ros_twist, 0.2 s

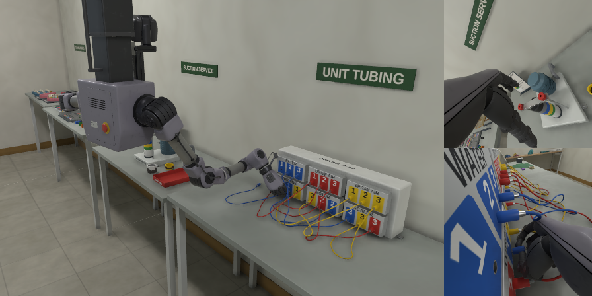R 576 -476 29, 57 -24 -79, -58 -80 -17, 0, tips 8 43 105, 22 60 110, 5 45 63, -12 43 56, -28 40 51. L 465 482 297, 9 34 -94, -98 -12 -14, 96, tips 15 12 123, 26 -105 124, 5 -106 125, -16 -106 122, -40 -102 103. Base. Camera -758 -1212 730, 72 62 -31, 65 -76 1

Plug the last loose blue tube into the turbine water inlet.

right_twist: {linear: {x: 0.036, y: -0.003, z: 0.007}, angular: {x: -0.03, y: -0.07, z: -0.03}}
right_gripper: {position: 0.000}
right_thumb: {thumb_x: 0.000, thumb_y: 0.000, thumb_z: 0.000}
right_index: {index_x: 0.000, index_y: 0.000, index_z: 0.000}
right_middle: {middle_x: 0.000, middle_y: 0.000, middle_z: 0.000}
right_ring: {ring_x: 0.000, ring_y: 0.000, ring_z: 0.000}
right_little: {little_x: 0.000, little_y: 0.000, little_z: 0.000}
left_twist: {linear: {x: -0.007, y: 0.002, z: -0.002}, angular: {x: 0.00, y: 0.00, z: 0.00}}
left_gripper: {position: 0.096}
left_thumb: {thumb_x: 0.000, thumb_y: 0.000, thumb_z: 0.000}
left_index: {index_x: 0.000, index_y: 0.000, index_z: 0.000}
left_middle: {middle_x: 0.000, middle_y: 0.000, middle_z: 0.000}
left_ring: {ring_x: 0.000, ring_y: 0.000, ring_z: 0.000}
left_little: {little_x: 0.000, little_y: 0.000, little_z: 0.000}
cmd_vel: {linear: {x: 0.000, y: 0.000}, angular: {z: 0.00}}
